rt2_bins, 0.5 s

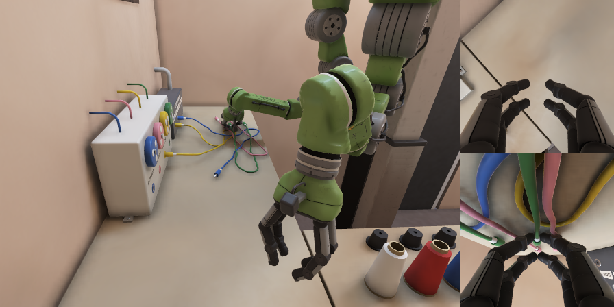R 407 -354 28, 6 -74 -67, 100 8 0, 7, tips 19 -11 147, 18 12 147, -18 8 147, -18 -7 147. L 381 543 137, 16 20 -97, 73 -68 -1, 24, tips 18 20 146, 18 -20 147, -18 -20 147, -18 20 146. Base. Camera 505 818 474, -8 -88 -47, -100 8 2

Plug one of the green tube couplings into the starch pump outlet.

0 128 128 128 128 128 128 255 128 139 122 128 112 120 128 112 119 128 144 119 128 128 128 128 128 128 206 128 128 128 128 128 128 128 128 128 128 128 128 128 128 128
